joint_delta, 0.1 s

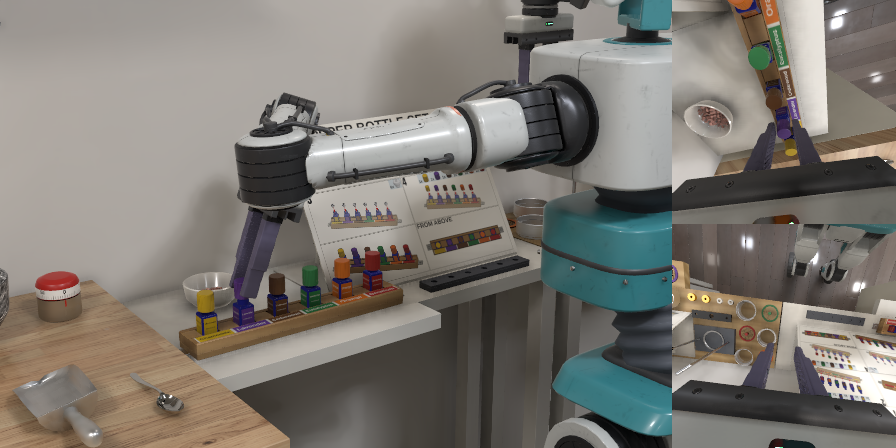R joints 116 40 -92 94 -68 103 -123, 450 -190 262, 0 0 -100, 0 100 0, 38. L joints 70 78 -71 117 69 -102 121, 387 457 73, 4 34 -94, -100 9 0, 31. Torso joints 381. Base. Camera -768 1040 554, 80 -52 -29, -55 -84 -2

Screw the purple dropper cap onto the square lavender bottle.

R500500500501500500501500 L496501523443568504582500 B500500500
